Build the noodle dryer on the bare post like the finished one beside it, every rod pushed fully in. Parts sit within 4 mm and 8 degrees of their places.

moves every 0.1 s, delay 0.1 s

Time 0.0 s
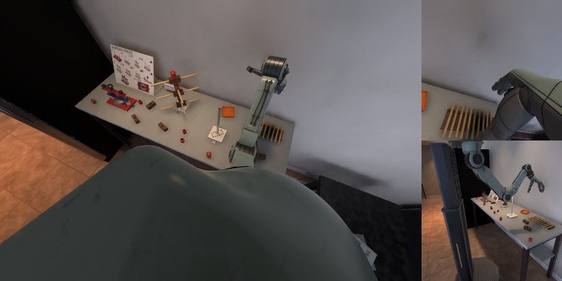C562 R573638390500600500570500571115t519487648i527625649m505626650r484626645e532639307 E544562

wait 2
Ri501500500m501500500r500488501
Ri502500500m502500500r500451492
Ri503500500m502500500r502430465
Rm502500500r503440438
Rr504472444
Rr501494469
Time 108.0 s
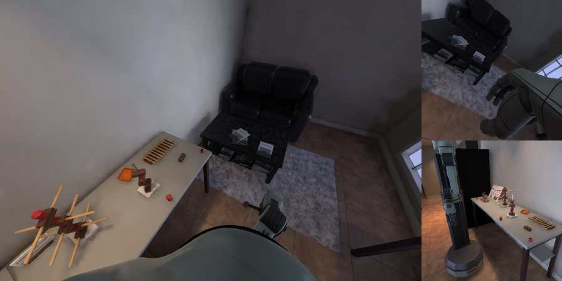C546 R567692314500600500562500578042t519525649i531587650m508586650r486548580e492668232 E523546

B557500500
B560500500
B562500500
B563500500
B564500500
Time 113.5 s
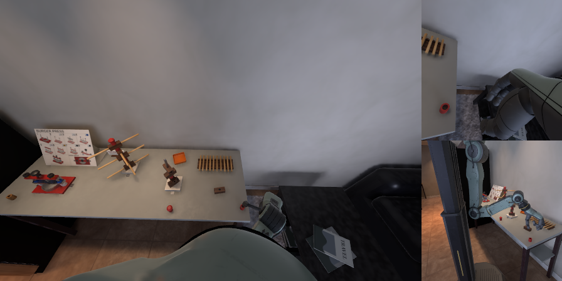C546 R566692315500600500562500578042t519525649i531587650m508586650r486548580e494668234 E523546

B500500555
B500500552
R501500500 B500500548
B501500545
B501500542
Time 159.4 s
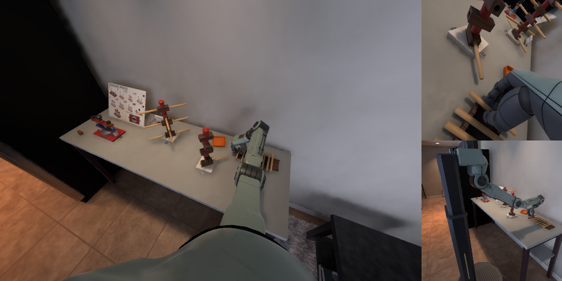C546 R548689409516599502409514539007t520543648i530571650m508569650r486549574e536624321 E523546

R466461512501503498500
R457459514501504498500i500496499r500501497
R452460512501504499500
R450460509502504499500r500501497
R449464505502505499500
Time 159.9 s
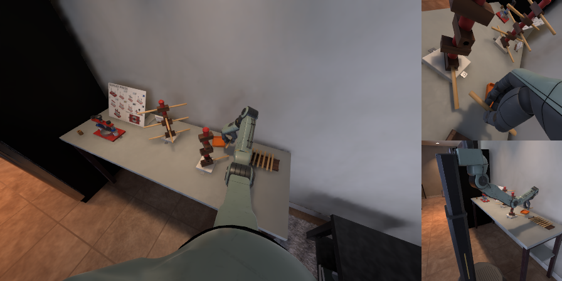C546 R529668415519598503412516545007t520543648i531570649m508569650r486550570e525626323 E523546

R447466501502506499500
R445470497502507499500
R444475493502508499500
R443481488502509500500
R442488484503510500500
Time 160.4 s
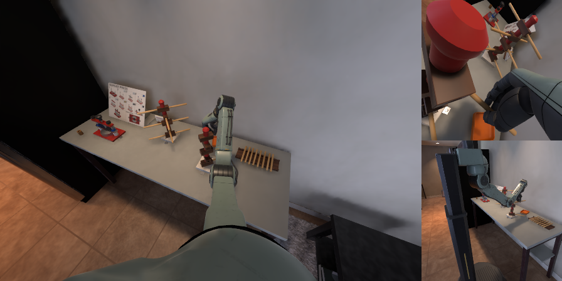C546 R499650415522597505419516557007t520543648i531570649m508569650r486551568e509629324 E523546

R444500478503513500500
R448511474502514500500
R455524470501515501500
R463534467501515502500
R472541465500514502500
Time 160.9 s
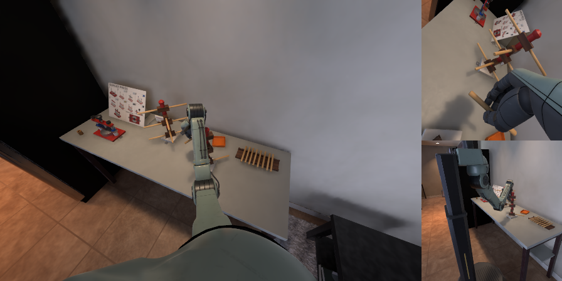C546 R470653403523597504436513575007t520543648i531570649m508569650r486551568e492641312 E523546

R479545464499513503500
R486548463499513503500
R491548463499512502500
R496543466499510502500
R500536472499508502500
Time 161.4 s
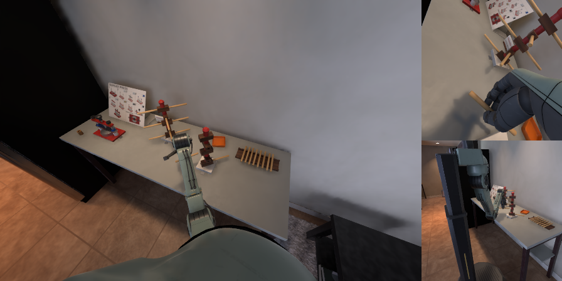C546 R459678383519598498457511589007t520543648i531570649m508569650r486551568e489658287 E523546

R505526483499505501500
R508516493
R506507499500501500500
R502502500
hold
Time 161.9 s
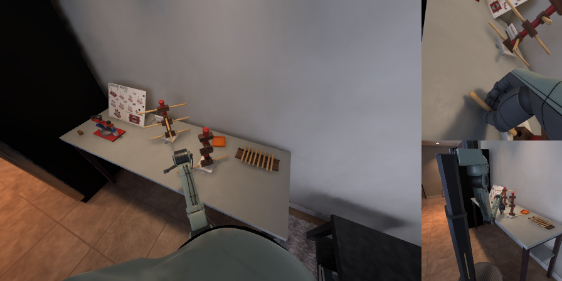C546 R460690374517598496464510593007t520543648i531570649m508569650r486551568e492663276 E523546

hold
R503499501499496501500
R506498503499492501500
R506498503499494501500
R503499501
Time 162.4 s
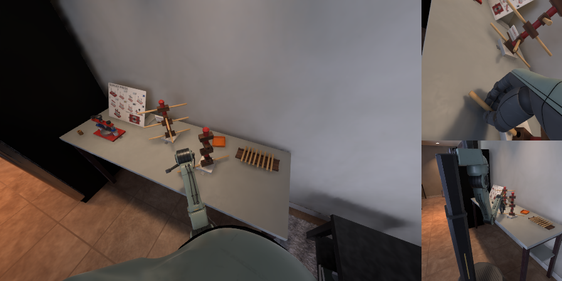C546 R462690375516599496459511591007t520543648i531570649m508569650r486551568e493663276 E523546

R503499501
R504499501
R505499502
R506500502
R504500502
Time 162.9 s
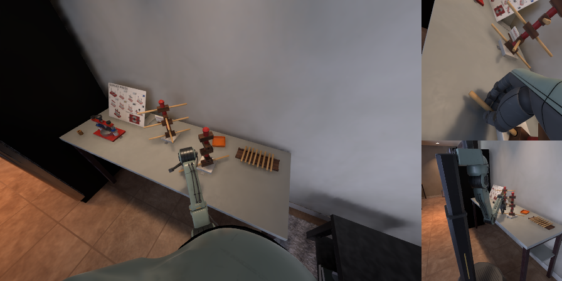C546 R464689375516599495457511590007t520543648i531570649m508569650r486551568e493663277 E523546

hold
hold
Rm499494497r500501499
Rt501510497i499494498m499493496r500501500
R505499501t501514496i498493498m499491496
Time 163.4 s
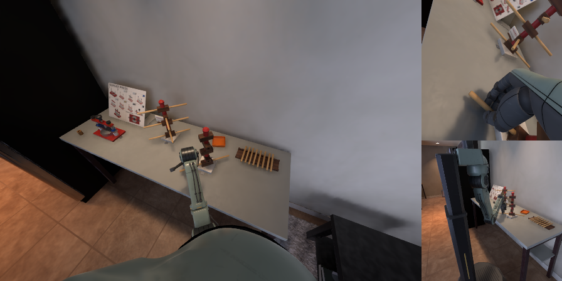C546 R465689376516599495457511590007t520543648i531570649m508568650r486551567e494663277 E523546

R509498503500500501500
R510498504t501515495
R509499503500500501500i499493497
R507500502
hold
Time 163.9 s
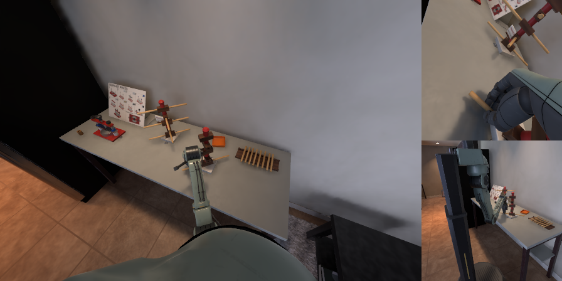C546 R469689377514599495457510590007t520543648i530570649m508568650r486552568e495663278 E523546

R501500500
R502500500
R502500501500500499500
R502501501501500498500t501511497i499494499m500493497
Rt500504499i500498499m500498499
R503501500t499500500i500500499m500501500
Rt499500500i500501500
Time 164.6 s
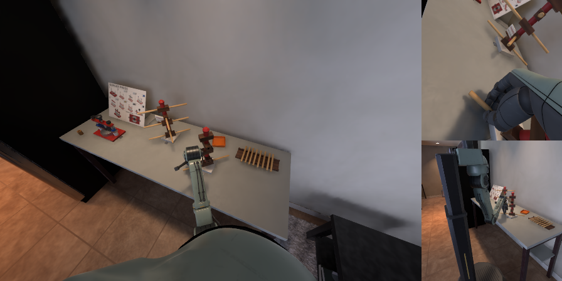C546 R470689378516599496457510590008t521543648i530570649m508569650r486552568e495663278 E523546

R502500501t499499500m500501500
Ri500501500
Rt500497500i500503500m500503500
Rt500493500i500506500m500507500r500499503
Rt499494500m500507500r500499506
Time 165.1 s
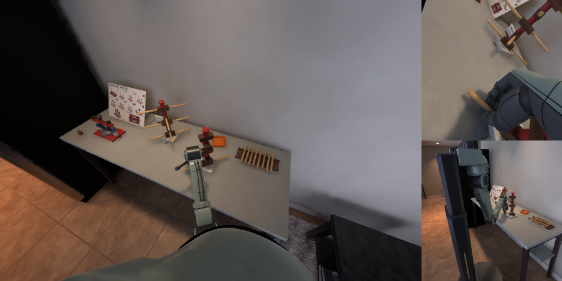C546 R471689378516599496457511590013t520540648i530573649m508572650r486552568e495663278 E523546

Rr500499506
R499498500r500499506
R495489501500501500500r500499505
R491478504500503499500t500502500i500499500m500498499r500498505
R490467515499508499500t500501500i500501500m500499499
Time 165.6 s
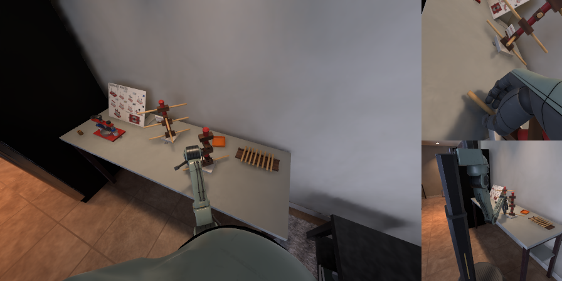C546 R469686379516599496458510590024t519535648i530578650m508578650r487550577e494661281 E523546

R491461526498513499500t500505499i500499500m500497499r500499501
R494457533499517499500t500500501m500499500r500500501
R499456535499520499500t500499500i500501500m500501500
R507456534500523500500t500506499i500497500m500498500r500500499
R515458531500525501500t500501500i500500501m500500501r500500501
